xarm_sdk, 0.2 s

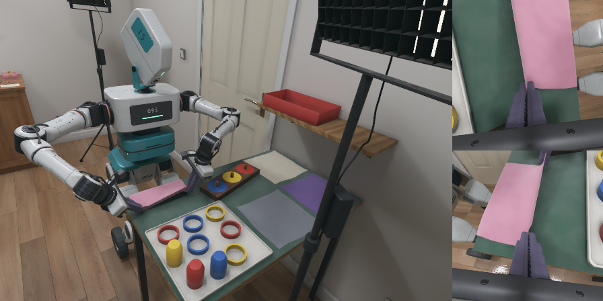R 471 -204 33, -24 61 -76, 97 9 -24, 2. L 468 19 34, -25 -18 -95, -97 2 26, 2. Base. Camera 1251 -425 723, -69 55 -48, 59 80 8
right.set_servo_cartesian([470.6, -204.3, 32.5, -162.6, -37.7, 84.5])
right.set_gripper_position(12)
left.set_servo_cartesian([468.4, 19.5, 33.6, 164.9, -10.2, -88.2])
left.set_gripper_position(12)
base.move(0.0, 0.0, 0.0)

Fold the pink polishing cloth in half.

right.set_servo_cartesian([496.2, -204.4, 29.5, -162.4, -37.3, 84.3])
right.set_gripper_position(0)
left.set_servo_cartesian([494.0, 19.2, 30.6, 164.8, -10.0, -88.2])
left.set_gripper_position(15)
